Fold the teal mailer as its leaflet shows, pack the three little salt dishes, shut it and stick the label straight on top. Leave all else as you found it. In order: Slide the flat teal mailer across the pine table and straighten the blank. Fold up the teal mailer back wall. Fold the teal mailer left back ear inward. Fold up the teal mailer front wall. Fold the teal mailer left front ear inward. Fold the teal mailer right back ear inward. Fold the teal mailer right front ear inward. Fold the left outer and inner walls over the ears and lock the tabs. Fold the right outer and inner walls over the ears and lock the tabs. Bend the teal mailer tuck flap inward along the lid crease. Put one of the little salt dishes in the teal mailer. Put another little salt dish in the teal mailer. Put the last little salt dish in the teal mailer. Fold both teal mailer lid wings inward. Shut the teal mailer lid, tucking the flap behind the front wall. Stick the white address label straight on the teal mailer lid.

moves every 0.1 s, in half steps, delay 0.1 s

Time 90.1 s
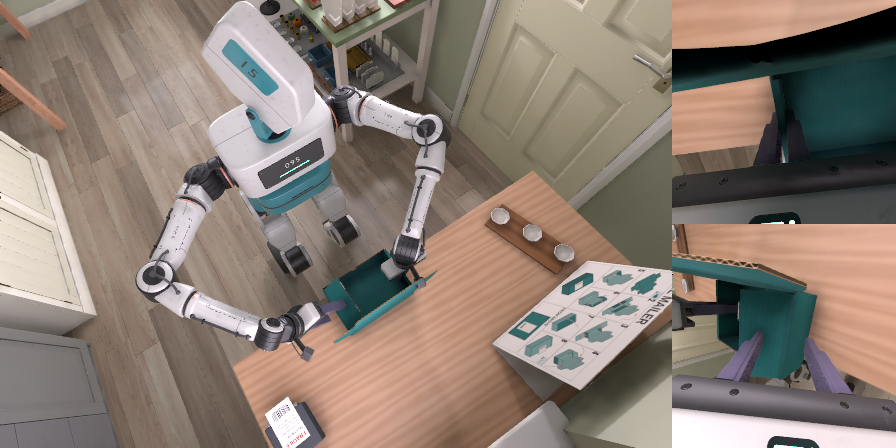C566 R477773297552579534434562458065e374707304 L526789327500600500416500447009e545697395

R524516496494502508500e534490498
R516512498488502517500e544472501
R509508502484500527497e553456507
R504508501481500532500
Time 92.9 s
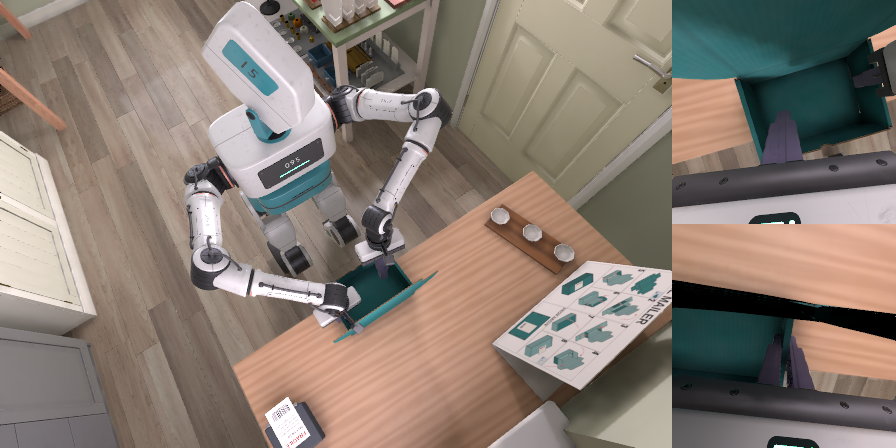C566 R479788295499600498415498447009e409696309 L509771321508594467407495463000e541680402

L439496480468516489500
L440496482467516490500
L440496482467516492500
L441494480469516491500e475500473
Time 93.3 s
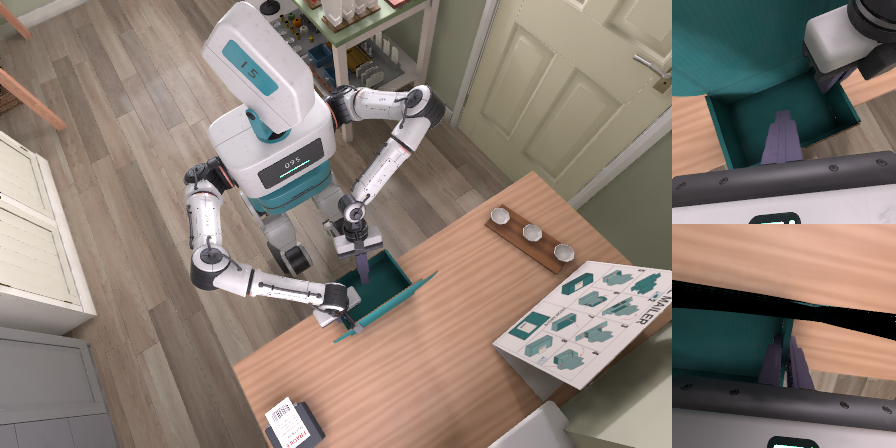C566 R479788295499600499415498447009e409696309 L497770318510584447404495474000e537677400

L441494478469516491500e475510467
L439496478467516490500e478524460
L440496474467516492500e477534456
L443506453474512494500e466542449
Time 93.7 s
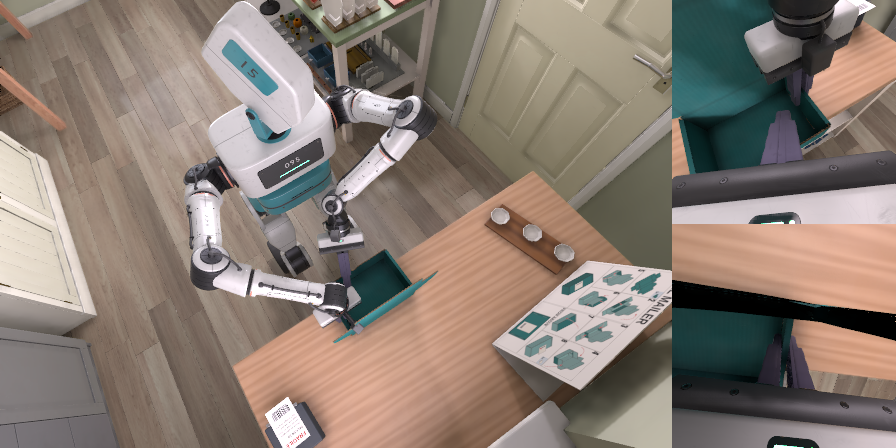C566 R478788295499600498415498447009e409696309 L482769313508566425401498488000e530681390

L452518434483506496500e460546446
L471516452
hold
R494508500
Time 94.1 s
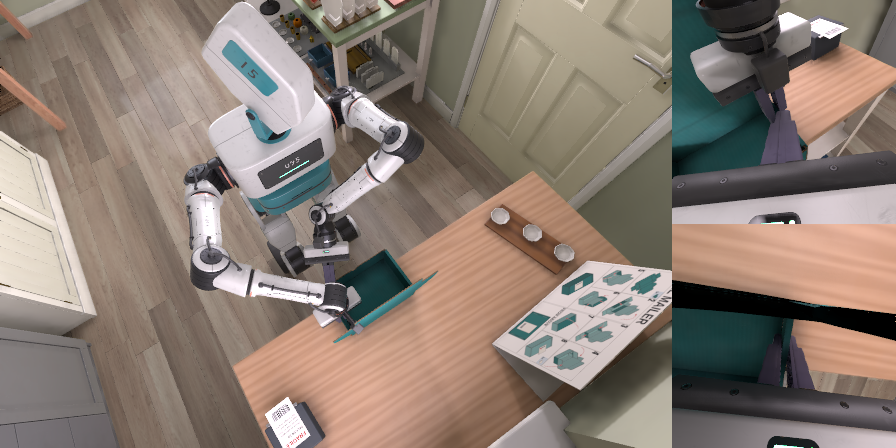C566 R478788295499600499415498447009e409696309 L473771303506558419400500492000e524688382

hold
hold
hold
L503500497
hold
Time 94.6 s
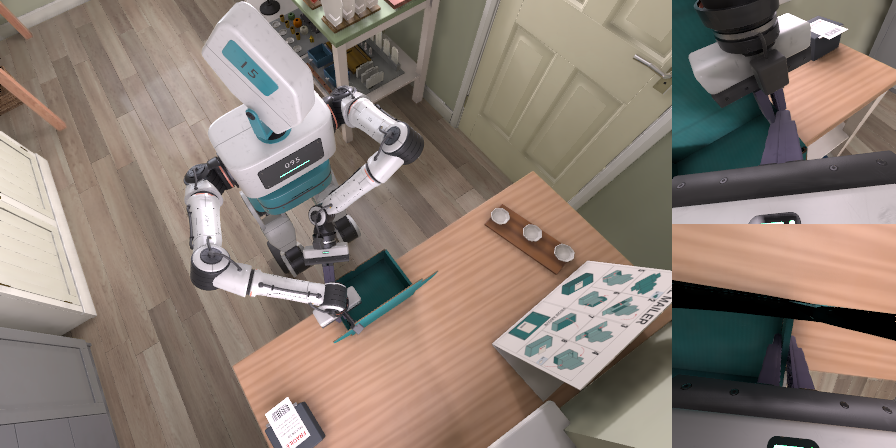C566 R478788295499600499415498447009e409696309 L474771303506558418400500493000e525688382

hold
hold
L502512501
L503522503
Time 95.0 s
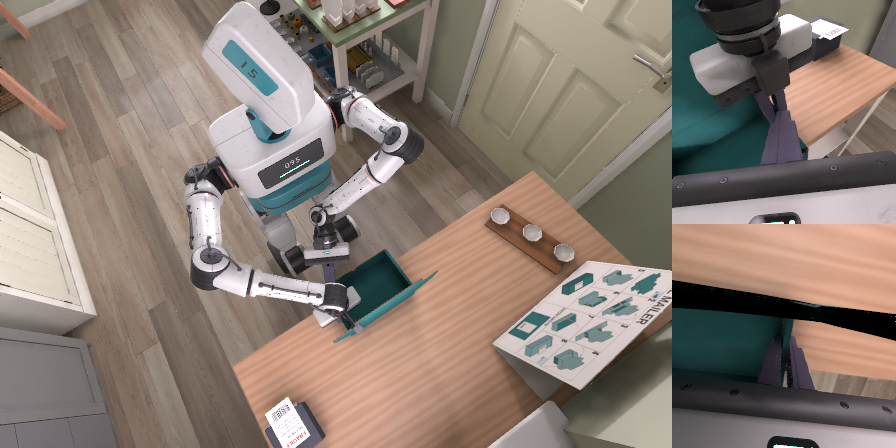C566 R478788295499600499415498447009e409697309 L474772303506558419400500492000e525688382

L503526503
L503534505
R494516500 L502544508e500520490
R494524500 L502554510e497522488
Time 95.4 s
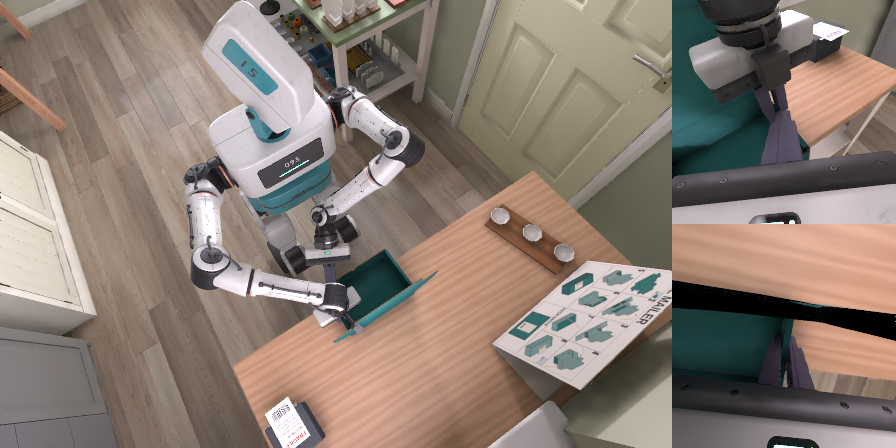C566 R478788295499600498415498447009e410697309 L474772302506554416400500492000e526691381

R494526500 Le498520490
R494526500500500506505 L500554510513502501500
R494524500
hold
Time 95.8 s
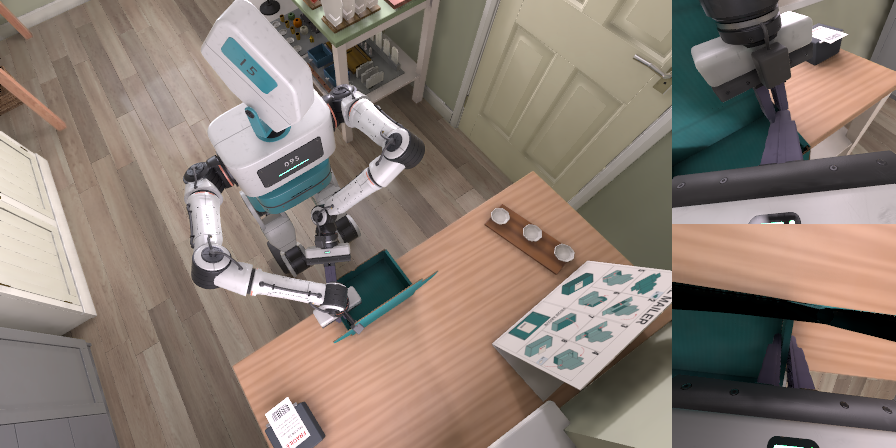C566 R478788295499600498415498447009e410697309 L475773302506551414400500493000e526693381

hold
hold
hold
hold
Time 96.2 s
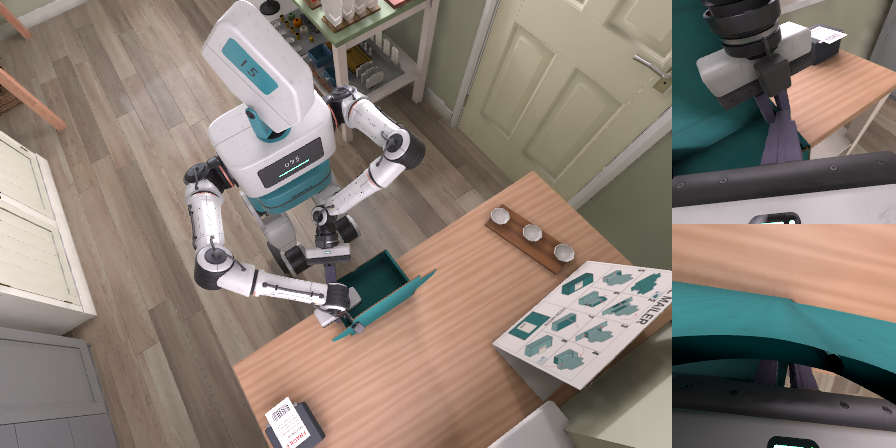C566 R478791295496600498415496447014e411698309 L474773302506551414400500493000e526693381

R499500496 L503554512
R501498496500500500500 L503558512
R501496496
R501496496 L503552512
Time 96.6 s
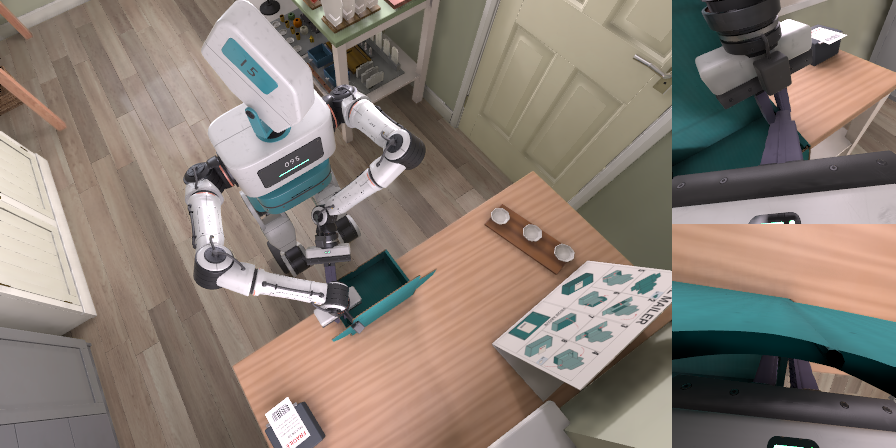C566 R478790295496600497415496447014e411697309 L474773302506551414400500493000e526693381

L502524508e490482502
L501492504
L496486501
L498488499
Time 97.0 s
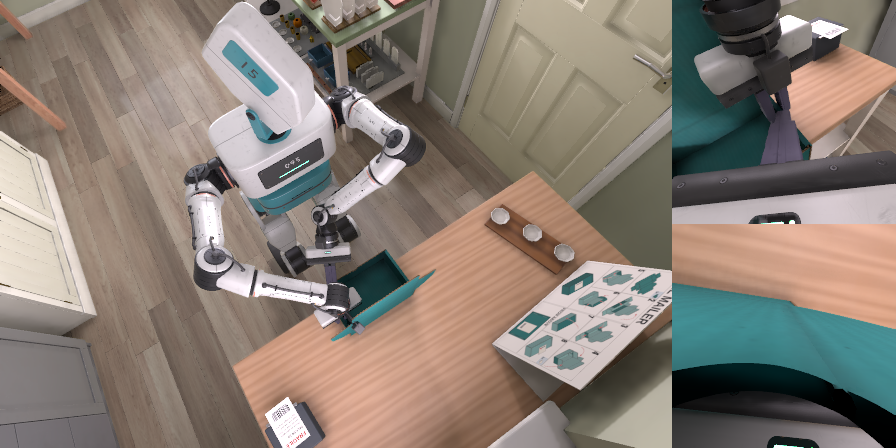C566 R478790294496600498415496447014e411697309 L474771303505557418400500493000e526688383

L500498500
hold
hold
L500500500
R500502502
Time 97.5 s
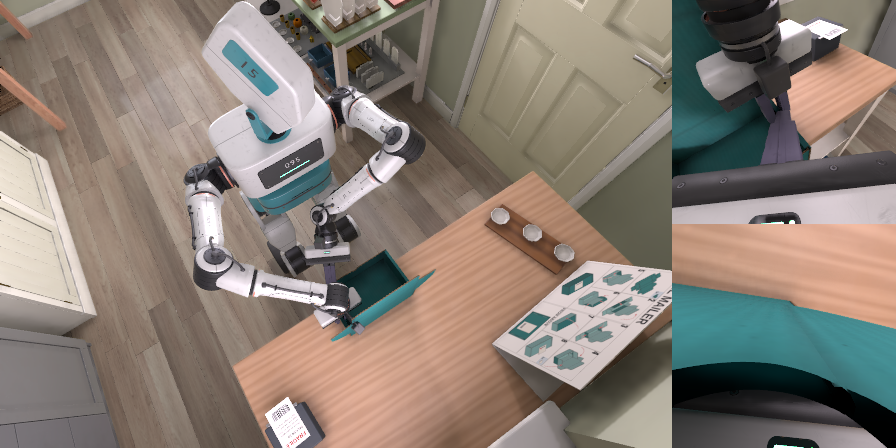C566 R478790295496600498415496447014e411697309 L474771303505557418400500493000e526688383

hold
hold
R498502500
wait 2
R502500500500500500505 L517470527
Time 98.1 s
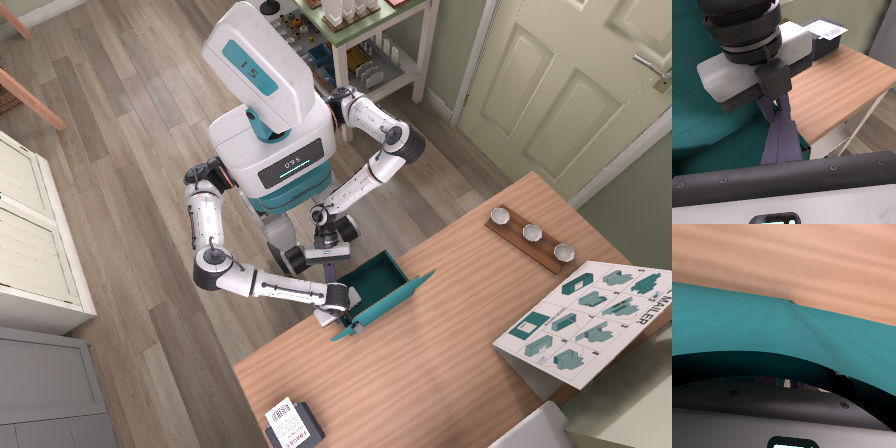C566 R477790295496600498415496447014e411697309 L474771303505557418400500493000e526688383

L540442554e540446560
R500500502 L565446562e557448579
R499500502498500499500 L583466558e569470588
R496498507490500492500 L590474554e572482597
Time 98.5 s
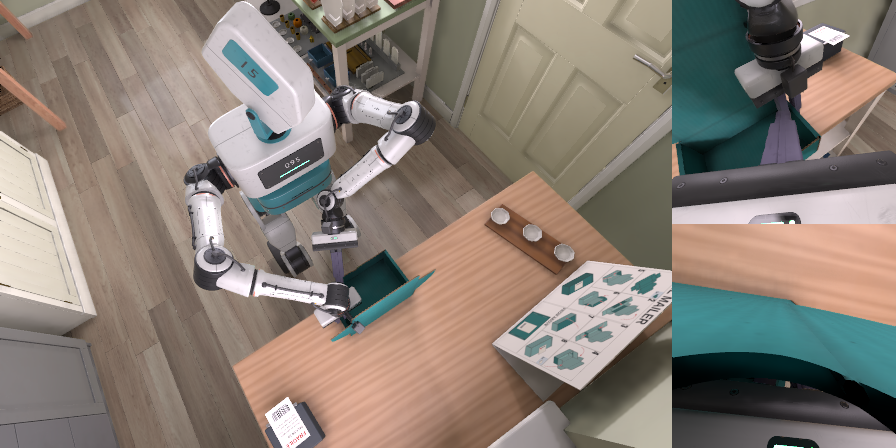C566 R478790295496600498415496447019e410697309 L485761313505557418400500493000e538678399

R491492515482500486500 L589472552501502498540e569486611
R490488519479500483500 L583462545507510494540e567494628
R490490519479500483500e459472502 L576454532510520489540e556500632
R490490519480500484500e460484498 L560450518511528487540e526490613
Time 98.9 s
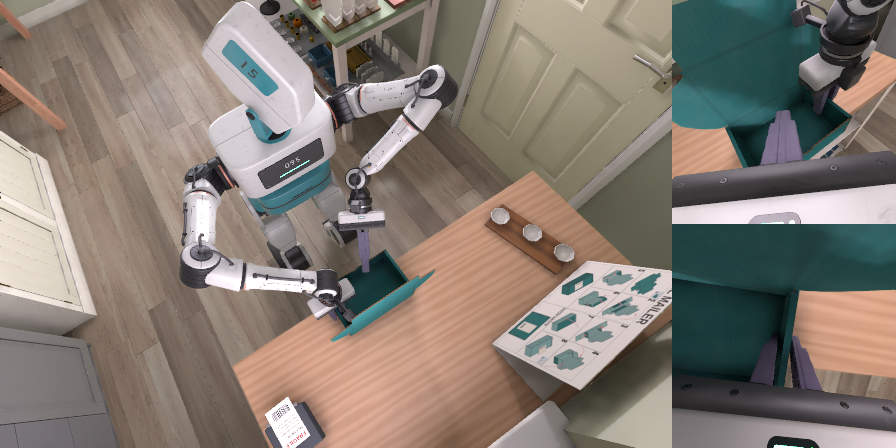C566 R476788298507599484415498447019e402690310 L504754324502560420400503499000e552677426

R490490519482500484495 L543448506513532486540e491466581
R495494512489500490500 L532450498511530487500e480460550
L528454495509526487500e491484531
R500502500500500500500 L528458495509526487500e516520521
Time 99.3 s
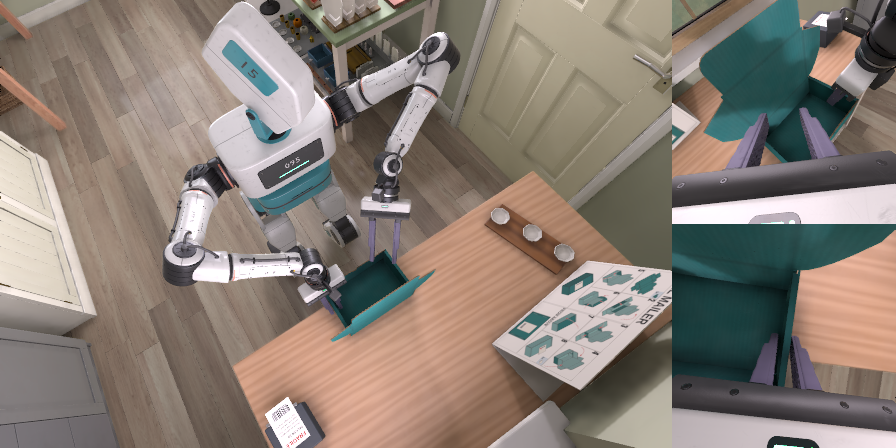C566 R474786301516595474415500447019e398687310 L513742325491566425403511522050e550672440

R500502500500500500495 L531456499511530487500e533548510
L531452500513534486500e532550498
R500500500500500500497 L533450500515536486500
L532450498513534486500
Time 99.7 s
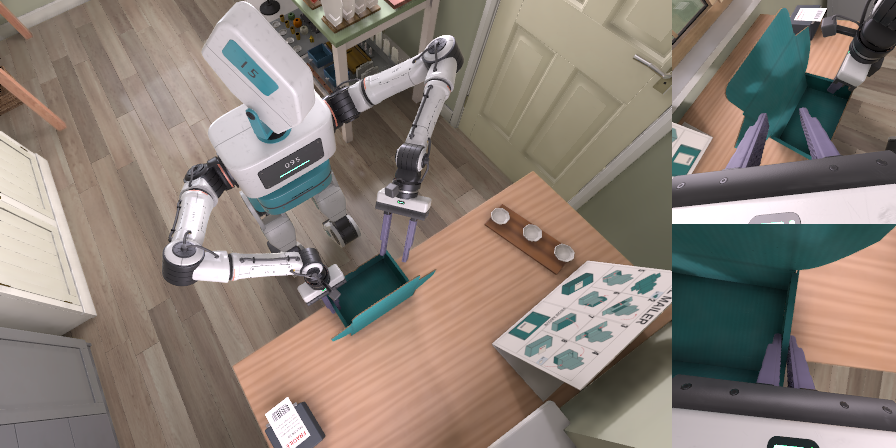C566 R474786301516595474415500447009e397687310 L520732325481574435412517544050e556681440

L529450493513534484500
L527454485513534484500
L526460473513534484500
L525466461511534485500
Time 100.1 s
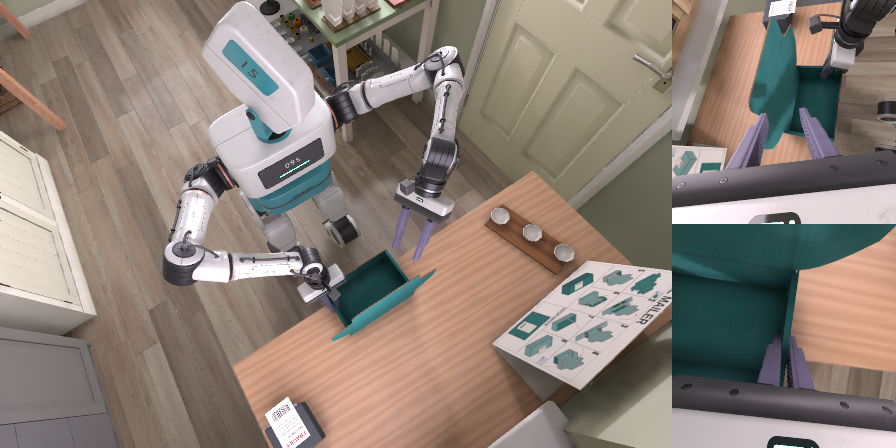C566 R474786301516595474415500447009e397687310 L527721323474582449429520567050e554680428

L521470453511534485500
L516476457509528487500
L508486475
R500500500 L504496493501502498500e487492491
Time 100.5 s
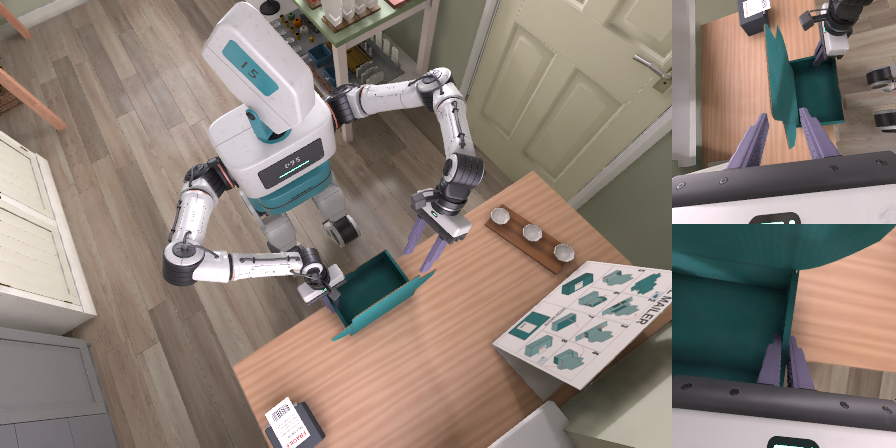C566 R474786301516595474415500447009e397687310 L530715314471588462448519583050e546678411

hold
hold
hold
hold
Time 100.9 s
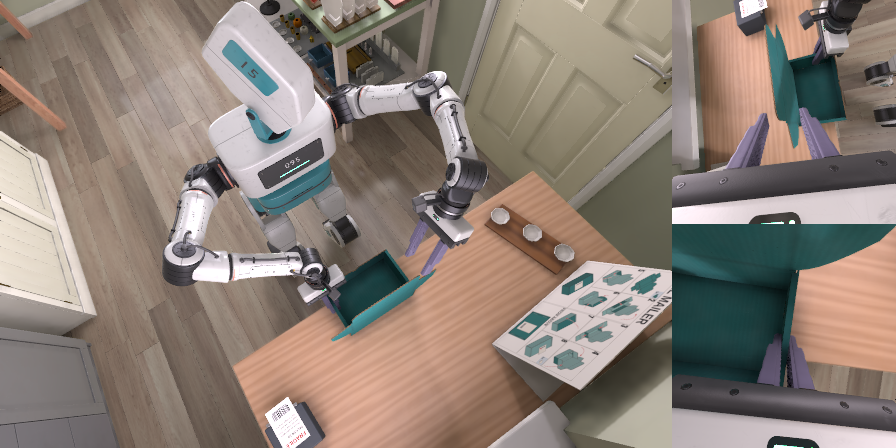C566 R474786301516595474415500447009e397687310 L531715314472588462448519583050e546677411

hold
R500498500
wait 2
L493530487
L483560475498500500500
L480572470
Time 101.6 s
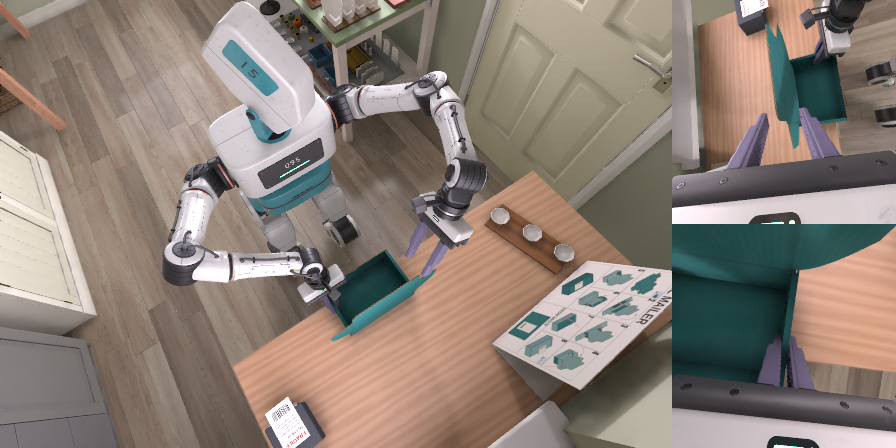C566 R474786301516595474415500447009e398687310 L530719312472588462448519583050e547680410

L483564471e502518485
L489540482500500498500
hold
hold
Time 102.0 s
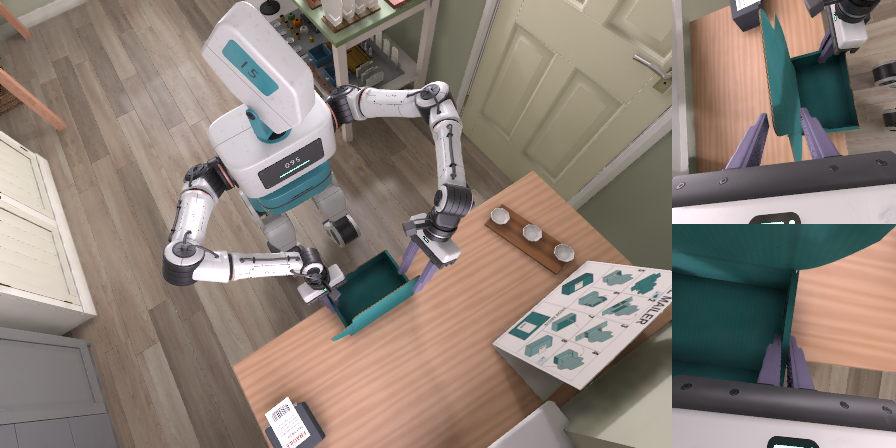C566 R474786301516595474415500447009e398687310 L527730307473588462448520583050e547682407

L500498502500500500460
L500500500500500500460
L500500500500500500460
L500500500500500500462
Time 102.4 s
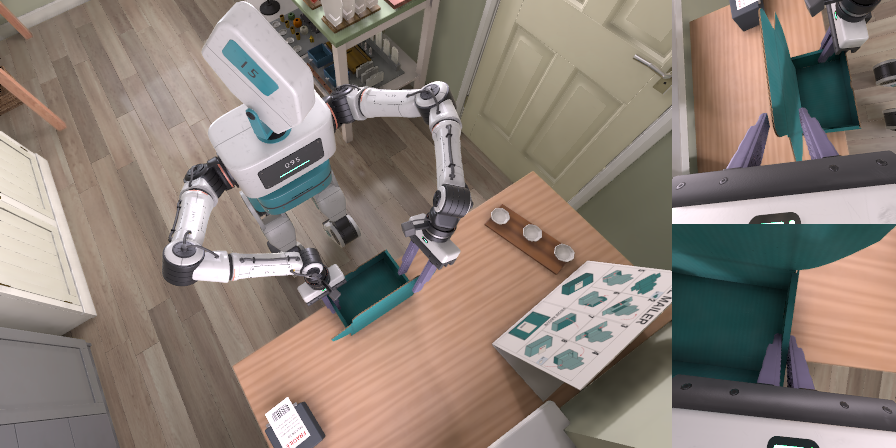C566 R474786301516595474415500447009e398687310 L527730307473588462448520583027e547682407

hold
hold
R500500500
hold
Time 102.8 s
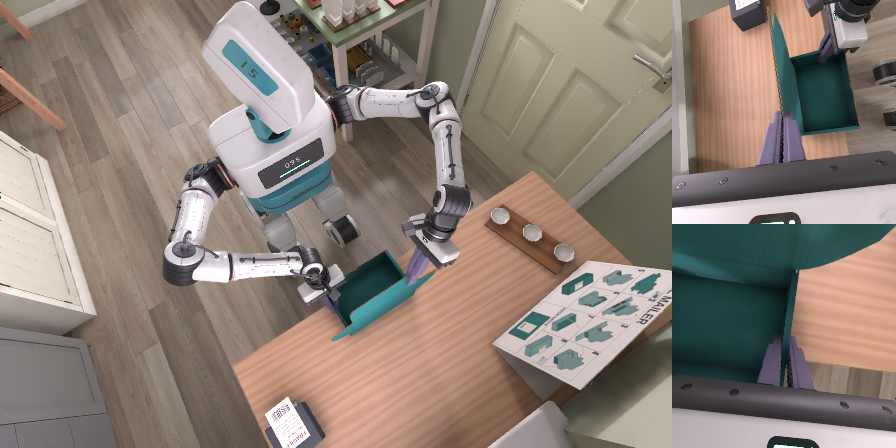C566 R474786301516595474415500447009e398687310 L526730307472588462449520584001e547683407

L502500500496498499500
L500500502485498491500
L499502504471498483500
L498502507466498480500
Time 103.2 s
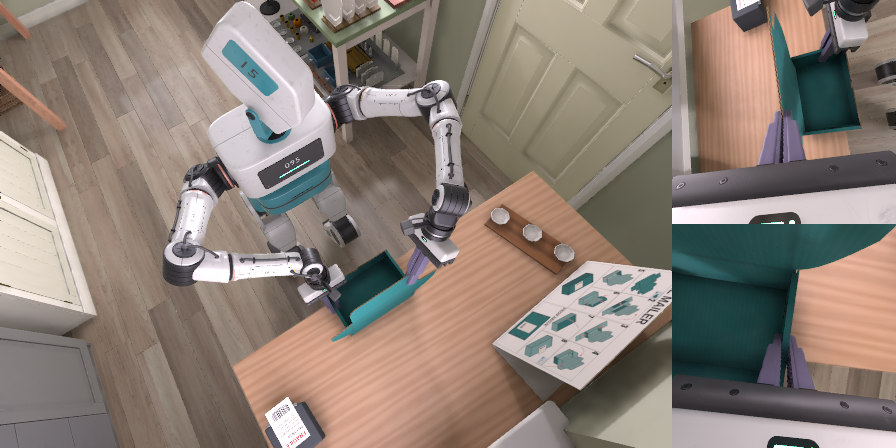C566 R474786301516595474415500447009e398687310 L526731307476587456449527582001e550682414

L498504507466498480500
L497504505466498480500e513486559
L497506505466498480500
L497506505466500480500
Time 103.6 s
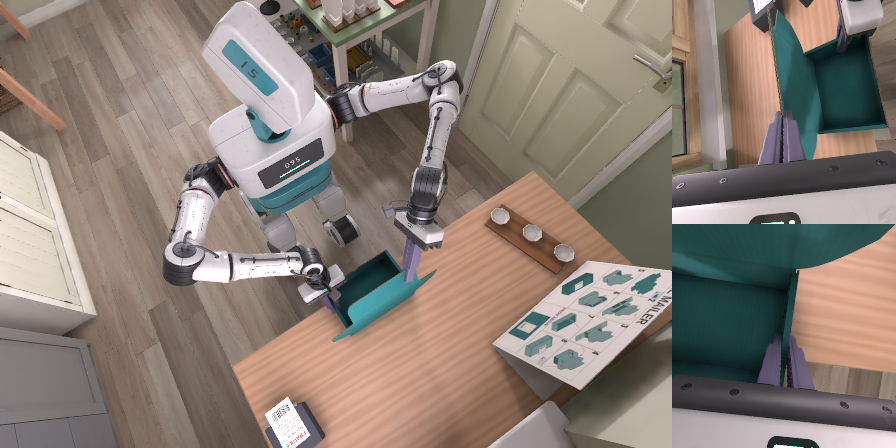C566 R474786301516595474415500447009e398687310 L525732309489575435456555571001e553679427

L499506504468500479500
L498508507468500479500e511510528
L497510505468500479500e521532519
L499510502468498479500e527548510
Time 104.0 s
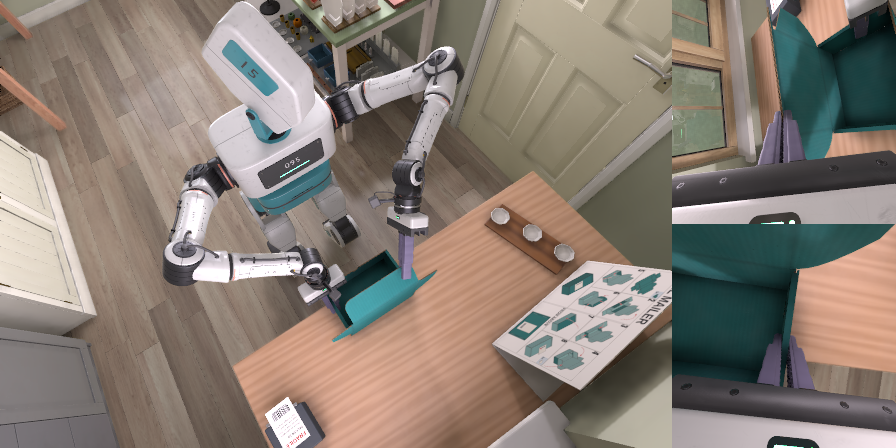C566 R474786301516595474415500447009e398687310 L524733311499558418466577554001e556682434

L500510502468498481500e528558503
L502510501468500481500
L502510500470500481500
L504510499470500481500
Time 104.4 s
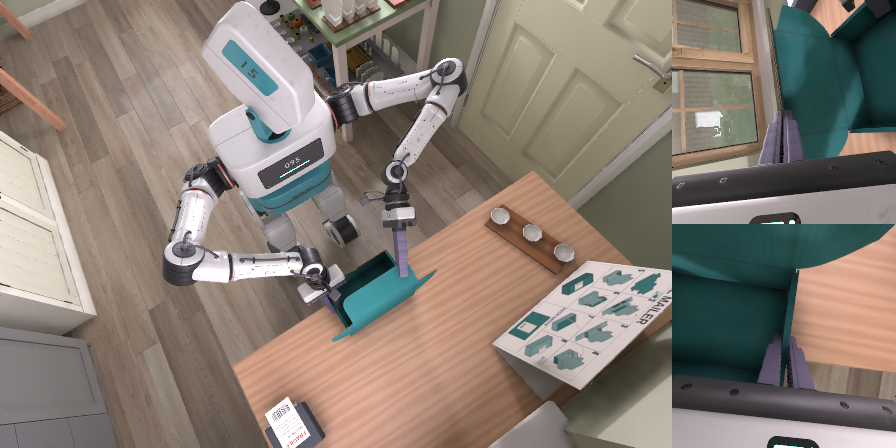C566 R474786301516595474415500447009e398687310 L523735312506538408477591536001e561692434

L504510499468498479500
L504510499468498479500
L503510497468498481500
L503510497468498481500e502558483
